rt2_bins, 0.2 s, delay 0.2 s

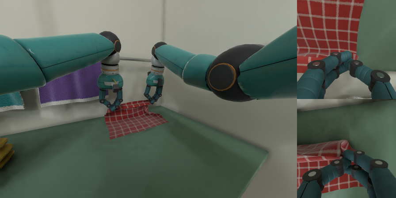R 690 -163 954, 31 7 -95, 22 -98 0, 0, tips 0 -1 143, 12 2 146, -12 -4 142. L 633 28 953, 29 7 -96, -24 97 -1, 0, tips 0 2 144, 12 1 146, -12 -2 147. Base. Head -14 14. Camera 199 -23 1088, 94 -24 -24, -24 -97 0

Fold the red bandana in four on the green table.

0 118 125 124 125 141 125 255 128 128 128 128 128 128 128 128 128 119 125 124 124 139 129 255 128 128 128 128 128 128 128 128 128 128 128 128 128 128
